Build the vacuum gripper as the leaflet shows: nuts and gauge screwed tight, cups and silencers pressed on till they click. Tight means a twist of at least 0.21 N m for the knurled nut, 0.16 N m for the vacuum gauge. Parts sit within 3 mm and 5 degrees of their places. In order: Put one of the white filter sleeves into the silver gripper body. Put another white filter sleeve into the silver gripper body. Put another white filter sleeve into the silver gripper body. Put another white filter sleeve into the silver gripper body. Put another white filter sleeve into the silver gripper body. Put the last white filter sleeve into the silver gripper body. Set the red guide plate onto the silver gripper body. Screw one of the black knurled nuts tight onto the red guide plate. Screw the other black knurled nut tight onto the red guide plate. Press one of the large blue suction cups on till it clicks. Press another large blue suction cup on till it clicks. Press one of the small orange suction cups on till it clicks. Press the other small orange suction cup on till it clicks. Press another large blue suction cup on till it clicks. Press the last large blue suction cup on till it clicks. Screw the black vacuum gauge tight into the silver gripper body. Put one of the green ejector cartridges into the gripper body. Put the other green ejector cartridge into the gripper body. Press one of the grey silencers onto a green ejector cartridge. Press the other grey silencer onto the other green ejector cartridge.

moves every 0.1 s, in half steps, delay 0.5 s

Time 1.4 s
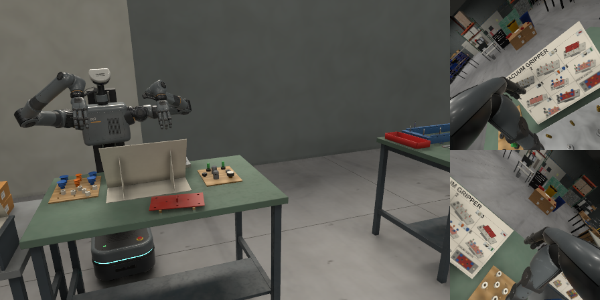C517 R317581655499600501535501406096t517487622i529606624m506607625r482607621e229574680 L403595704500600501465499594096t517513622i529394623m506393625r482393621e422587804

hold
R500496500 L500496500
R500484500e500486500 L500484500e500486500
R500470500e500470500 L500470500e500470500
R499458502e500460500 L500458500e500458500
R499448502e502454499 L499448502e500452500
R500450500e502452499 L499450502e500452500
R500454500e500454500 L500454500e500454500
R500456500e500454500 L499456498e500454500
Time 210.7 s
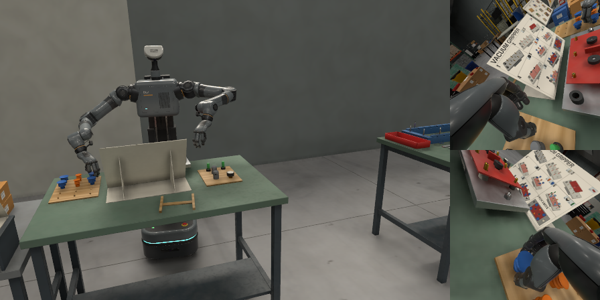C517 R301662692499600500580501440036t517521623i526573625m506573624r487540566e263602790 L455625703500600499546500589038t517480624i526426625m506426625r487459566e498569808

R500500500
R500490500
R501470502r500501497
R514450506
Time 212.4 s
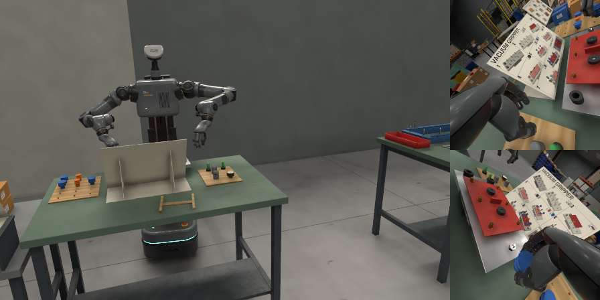C517 R335638705500600500577500436033t517522623i526572624m506572624r486542556e264602789 L455625703500600499546500589038t517480624i526426625m506426625r487459566e498569808

R597494534499504498500
R598496536499504498500
R596498537500504500500
R596500537500504500500
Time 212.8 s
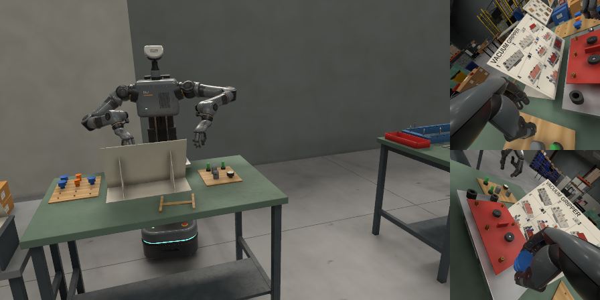C517 R353633711500600500575500433033t517522623i526572624m506572624r486542556e269605784 L455625703500600499546500589038t517480624i526426625m506426625r487459566e498569808

R593502534499504498500
R584504530499504498500
R570506526t500516497r500501500
R560506522500502500500
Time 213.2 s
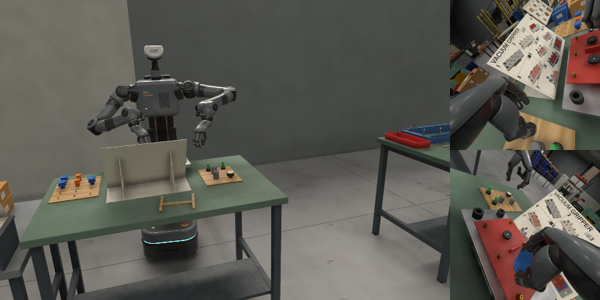C517 R375632719500600500572500431033t517522623i526572624m506572624r486542556e281611777 L455625703500600499546500589038t517480624i526426625m506426625r487459566e498569808

R547510518
R532514511499502498500
R519512507
Rt502517496i500492499
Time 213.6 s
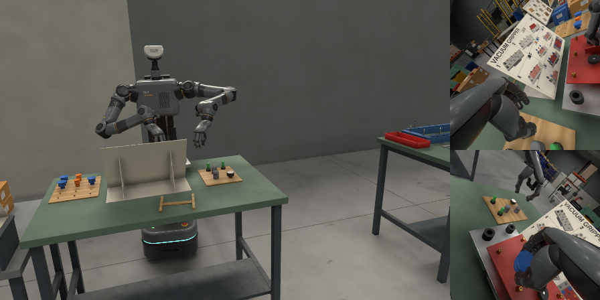C517 R396632728500600500570500429033t517522623i526572624m506572624r486542556e299616770 L455625703500600499546500589038t517480624i526426625m506426625r487459566e498569808

R501502502
hold
hold
hold
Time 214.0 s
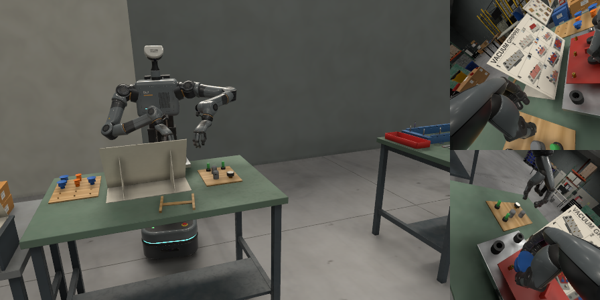C517 R406635731500600499569499428033t515522623i526571624m506572624r486543556e306618769 L455625703500600499546500589038t517480624i526426625m506426625r487459566e498569808

hold
R498498501
hold
R498500501t503517496
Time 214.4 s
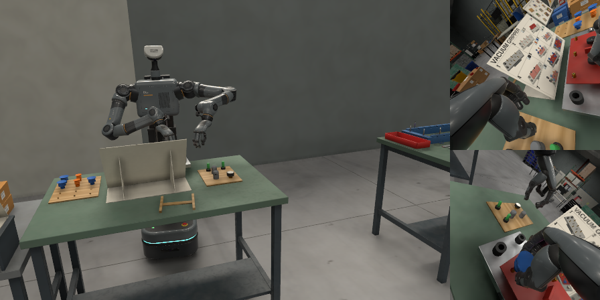C517 R406635731501600499569499428033t515522623i526572625m506572624r486543556e306618769 L455625703500600499546500589038t517480624i526426625m506426625r487459566e498569808

R498500501501500502500
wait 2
R502504501
R505508503
R502510501
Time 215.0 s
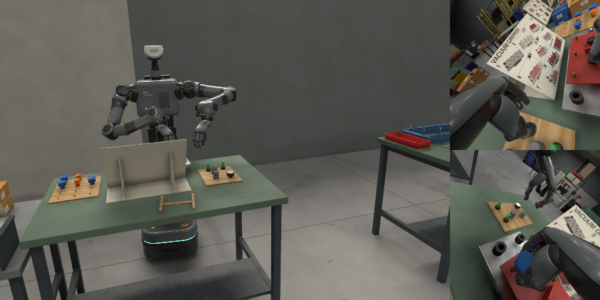C517 R406635731501600500569499428033t515522623i526572625m506572624r486543556e306618769 L455625703500600499546500589038t517480624i526426625m506426625r487459566e498569808

R500510500
R500510500
R500510500
R500510500
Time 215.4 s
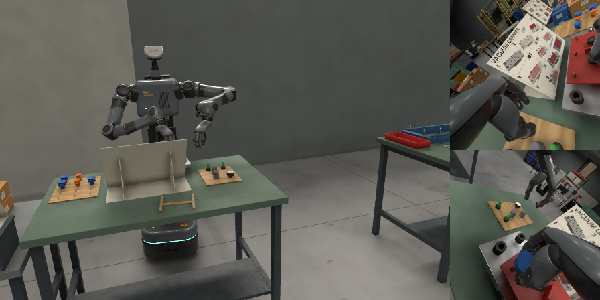C517 R406635731500600500569500428033t516522623i526572625m506572624r486543556e306618769 L455625703500600499546500589038t517480624i526426625m506426625r487459566e498569808

R500510500
R500510500
R500510500
R500510500
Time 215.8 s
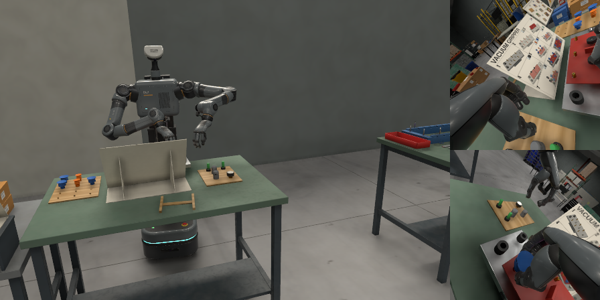C517 R406638732500600500569500428033t516522623i526572625m506572624r486543556e306618770 L455625703500600499546500589038t517480624i526426625m506426625r487459566e498569808

R500510500
R500510500
hold
R502500499
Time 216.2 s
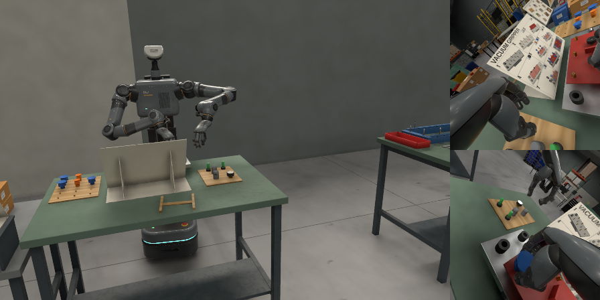C517 R406640732500600500569500428033t516522623i526572625m506572624r486543556e306619771 L455625703500600499546500589038t517480624i526426625m506426625r487459566e498569808

hold
hold
hold
hold
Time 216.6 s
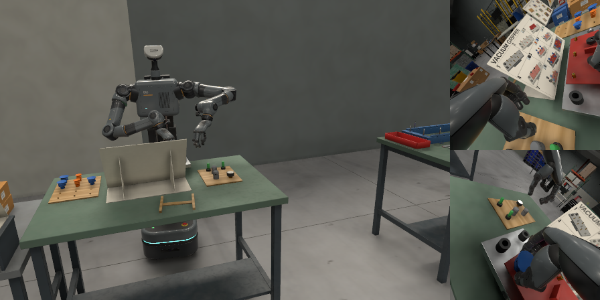C517 R406640732500600499569499428033t516522623i526571625m506572624r486543556e305619771 L455625703500600499546500589038t517480624i526426625m506426625r487459566e498569808

Rt504518496
Rt502510498i500496499m500496499
Rt500501500i500499500m500499500
R502498501t500499500i500501500m500501500
Rt500499500i500502500m500502500
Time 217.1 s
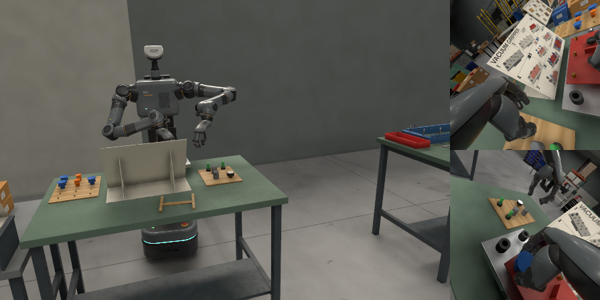C517 R406640732500600500569500428034t516521623i526571625m506572624r486543556e305619771 L455625703500600499546500589038t517480624i526426625m506426625r487459566e498569808

R500498500t500499500i500503500m500502500
R500496500t500498500i500503500m500503500
R498486501t501492500i501508500m500508500r500499503
R498468501t501489500i501511500m500511500r500499505
R485460492500502500500t501491500r500499505
R457462475500504500500r500499505
R430476460500508500500r500499505
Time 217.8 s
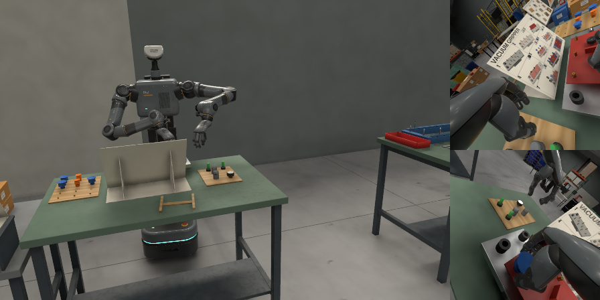C517 R406640732500600500569500428039t516519623i526574625m506574624r486543556e306619771 L455625703500600499546500589038t517480624i526426625m506426625r487459566e498569808

R415492452500510500500r500499504
R410504449500508500500r500499503
R410512449500508500500
R412516448500510500500
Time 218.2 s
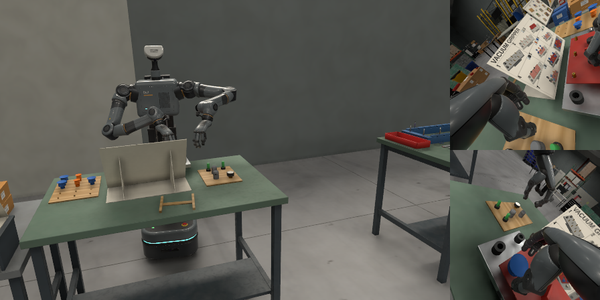C517 R404634730500600500568500427059t517509624i527584625m506585624r487542561e306618770 L455625703500600499546500589038t517480624i526426625m506426625r487459566e498569808

R412516448500510500500
R410516449500510500500
R410516447500510500500
R410516449501508502500
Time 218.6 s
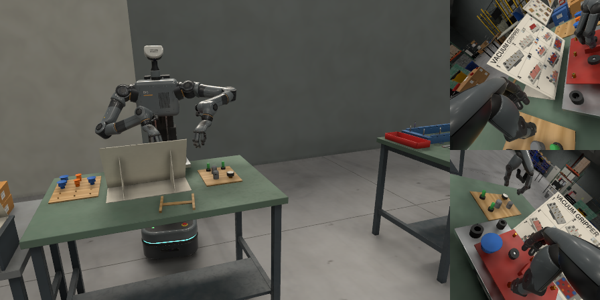C517 R384633718500600500563500422061t517508623i527585625m506585624r487540566e291615774 L455625703500600499546500589038t517480624i526426625m506426625r487459566e498569808

R412516448500508500500
R410516447500510500500
R410516449500510500500
R410518449498510501500
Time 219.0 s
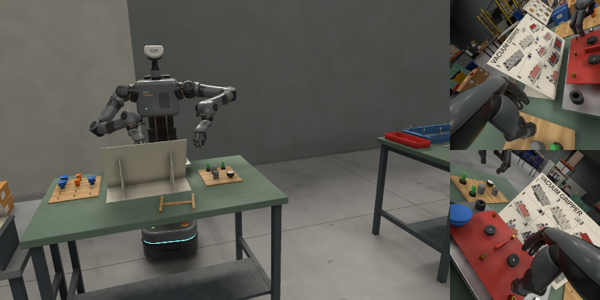C517 R364637706501600500557500418061t517508623i527585625m506585624r487540566e281612779 L455625703500600499546500589038t517480624i526426625m506426625r487459566e498569808

R412522448498510501500e478480504
R415526450500510500500
R413528450500510500500
R418530455500508500500
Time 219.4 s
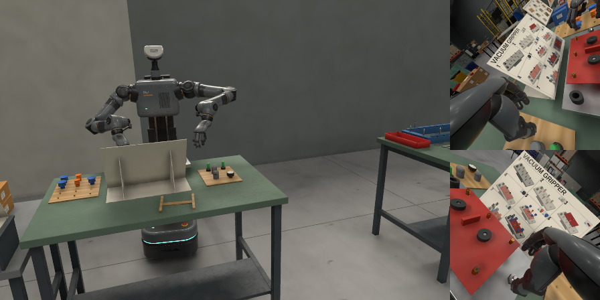C517 R345640695501600501551500414061t517508623i527585625m506585624r487540566e274609782 L455625703500600499546500589038t517480624i526426625m506426625r487459566e498569808

R425528457499508502500
R438524464499506502500
R447522467500506500500
R457522475
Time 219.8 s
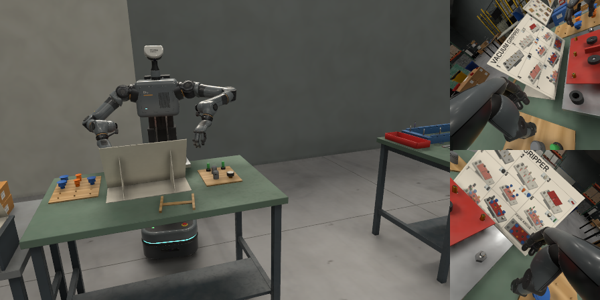C517 R326646683501600501545500411061t517508623i527585625m506585624r487540566e270605782 L455625703500600499546500589038t517480624i526426625m506426625r487459566e498569808

R473524485498504501500
R485518492
R493508498
hold
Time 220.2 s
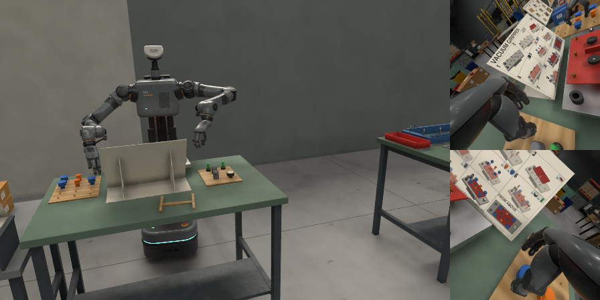C517 R313651676500600501541500409061t517508623i527585625m506585624r487540566e270604781 L455625703500600499546500589038t517480624i526426625m506426625r487459566e498569808

hold
R500500500
R500506500
R500520500
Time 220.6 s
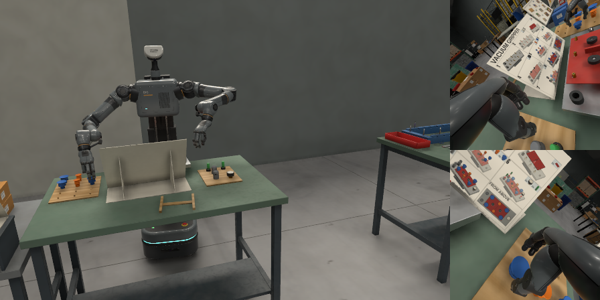C517 R308656673500600500539500408061t517508623i527585625m506585624r487540566e271604780 L455625703500600499546500589038t517480624i526426625m506426625r487459566e498569808

R500530500
R500530500
R500520500
hold
hold
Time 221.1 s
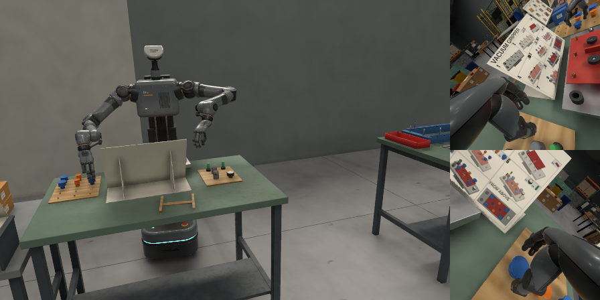C517 R308656673500600500539500408061t517508623i527585625m506585624r487540566e271604780 L455625703500600499546500589038t517480624i526426625m506426625r487459566e498569808

hold
R500500500t500506500i500495500m500495500
Rt500511500i499490500m500489500
Rt500512500i499488500m500488500
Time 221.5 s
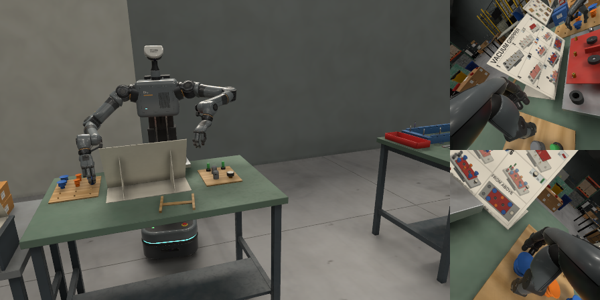C517 R308662673500600500539500408061t517508623i527585625m506585624r487540566e273606780 L455625703500600499546500589038t517480624i526426625m506426625r487459566e498569808

Rt500511500i499488500m500488500
Rt500509500i500495500m500495500
Rt500497500i500495500m500501500
Rt501504499i500498499m500498499
Rt501511498i500494499m500494498r500500497
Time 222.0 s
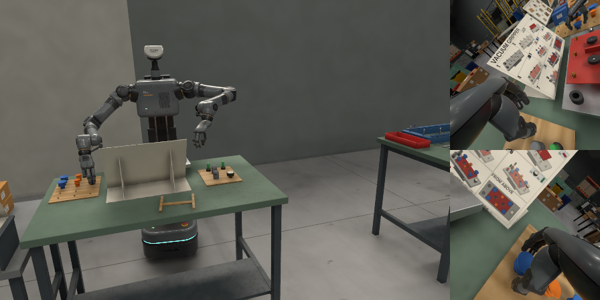C517 R308662673500600500539500408047t517515624i526579625m506578624r487540566e273606780 L455625703500600499546500589038t517480624i526426625m506426625r487459566e498569808

Rt501516497i500494499m500492498
Rt501511498i500495499m500495499
Rt501513498i499492499m500493499r500500497
Rm500492498
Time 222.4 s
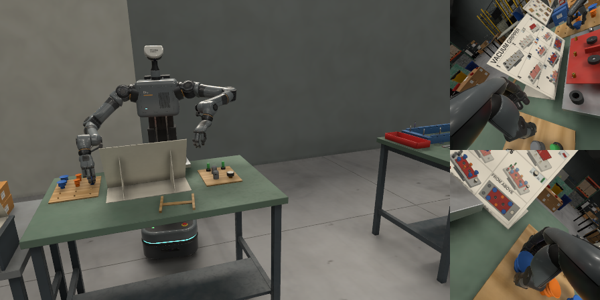C517 R308662673500600500539500408036t517520624i526572625m506573625r487540566e273606780 L455625703500600499546500589038t517480624i526426625m506426625r487459566e498569808

Rr500500497
Rt501514497r500500497
Rt501515497
R500490500t501516497r500501497
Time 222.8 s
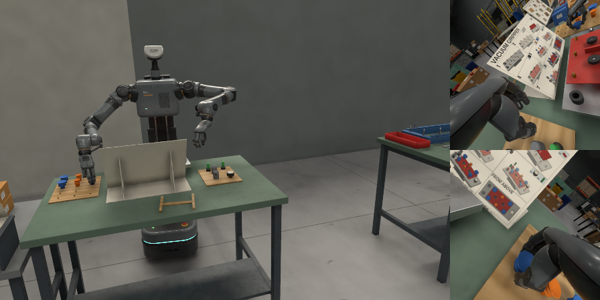C517 R308662673500600500539500408034t517521623i526571625m506572624r487540564e273606780 L455625703500600499546500589038t517480624i526426625m506426625r487459566e498569808

R500470500i499492498
R511452503m500492498
R532442511502498499500t501517497r500501499
R560444520502494499500t502517496
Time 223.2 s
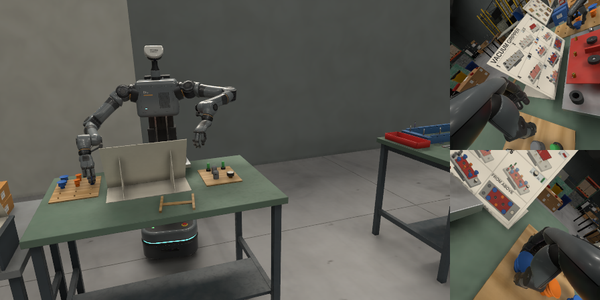C517 R308662673500600500539500408034t517520624i526570625m506571624r487540560e273606780 L455625703500600499546500589038t517480624i526426625m506426625r487459566e498569808

R580452525500494500500t502518496m500491497r500501499
R589464528501494502500t502519496i499491498
R594466529500492500500
R596466531500492500500
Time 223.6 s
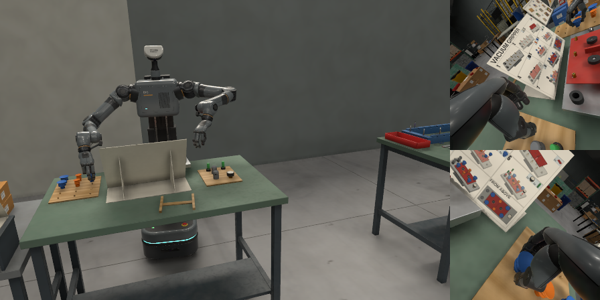C517 R309655673500600500539500408034t516520624i526570625m506571624r487541557e271604780 L455625703500600499546500589038t517480624i526426625m506426625r487459566e498569808

R592468532502494499500
R594466531502494499500
R594468529500494500500
R594470529500492500500
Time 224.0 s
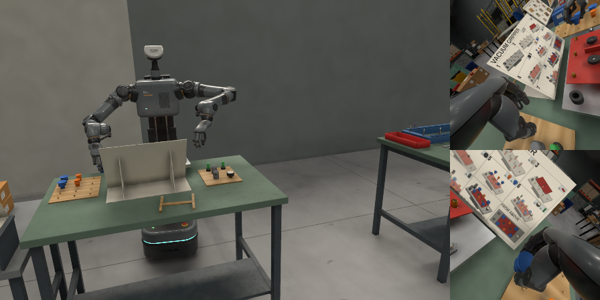C517 R324646678500600500543500410033t517521624i526570625m506571625r486542557e272605779 L455625703500600499546500589038t517480624i526426625m506426625r487459566e498569808

R596476531502492499500
R598484530502492499500
R599492532500492500500
R599496532499494498500
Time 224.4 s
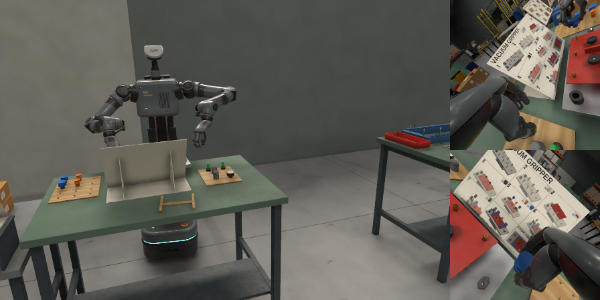C517 R345638685500600500547500412033t517521624i526570625m506571625r486542556e278607775 L455625703500600499546500589038t517480624i526426625m506426625r487459566e498569808

R599496532499494498500
R599496532500492500500
R596500531500492500500
R594502529500494500500
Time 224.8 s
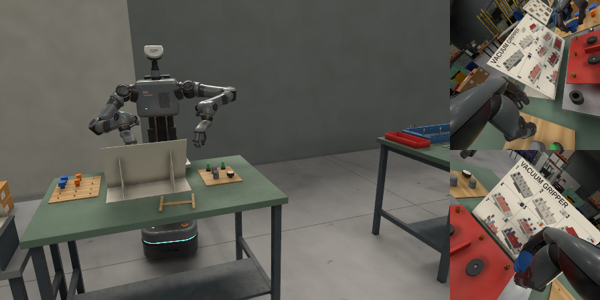C517 R368633692500600501553501415033t517521624i526570625m506571625r486542556e290609768 L455625703500600499546500589038t517480624i526426625m506426625r487459566e498569808

R585504528500494500500
R573506523499494498500e546496487
R562508520499496498500
R548508515500496500500
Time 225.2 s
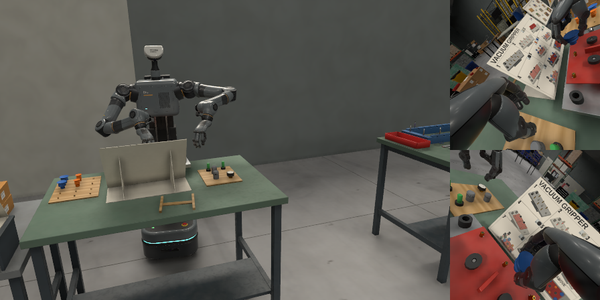C517 R387632699500600500557501418033t517521624i526570625m506571625r486542556e300611764 L455625703500600499546500589038t517480624i526426625m506426625r487459566e498569808

R534512511
R521512507
hold
hold
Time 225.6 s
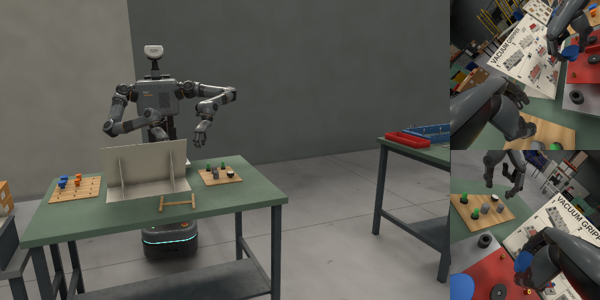C517 R406633705500600501560501420033t517521624i526570625m506571625r486542556e312610760 L455625703500600499546500589038t517480624i526426625m506426625r487459566e498569808

hold
hold
hold
R500502500
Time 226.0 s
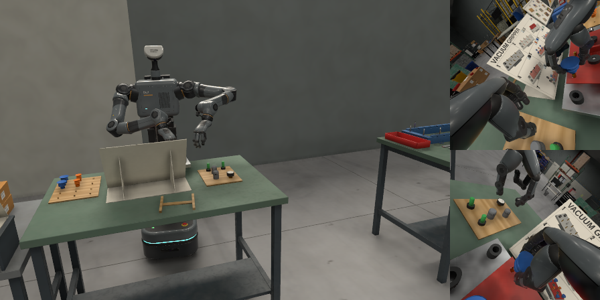C517 R414635707499600500562501421033t517521624i526570625m506571625r486542556e318610760 L455625703500600499546500589038t517480624i526426625m506426625r487459566e498569808

R500506500
R500508500
R500508500
R500510500
R500510500
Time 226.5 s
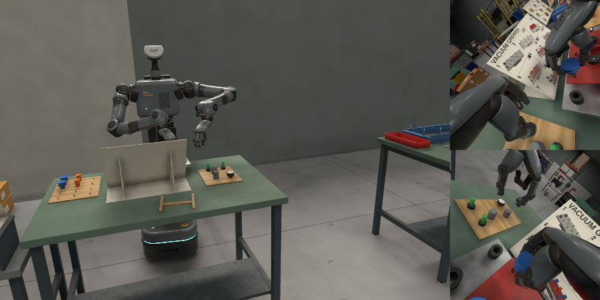C517 R414636707500600500562501421033t517521624i526570625m506571625r486542556e318611760 L455625703500600499546500589038t517480624i526426625m506426625r487459566e498569808

R500510500
R498510501
R498510501
R499510498
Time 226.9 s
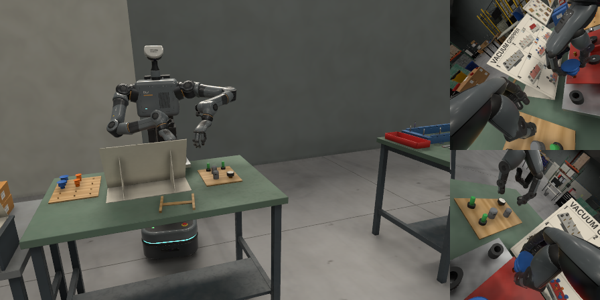C517 R414637707499600501562501421033t517521624i526570625m506571625r486542556e318611760 L455625703500600499546500589038t517480624i526426625m506426625r487459566e498569808

R500510500
R500510500
hold
hold
